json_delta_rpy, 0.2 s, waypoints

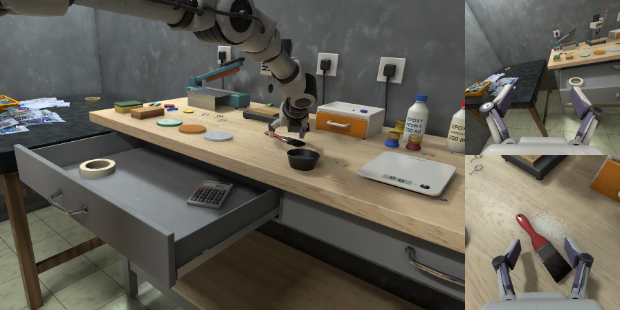R 644 -754 177, 71 -4 -70, -6 -100 0, 79. L 534 269 357, 83 -56 -7, -55 -78 -29, 96. Camera -341 -506 459, 94 -8 -33, -8 -100 3

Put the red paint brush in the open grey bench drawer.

{"right": {"position": {"x": -0.4, "y": 0.0, "z": -7.1}}, "left": {"position": {"x": 0.1, "y": 0.2, "z": -0.1}, "rotation": {"roll": -0.1, "pitch": -0.1, "yaw": 0.0}}}
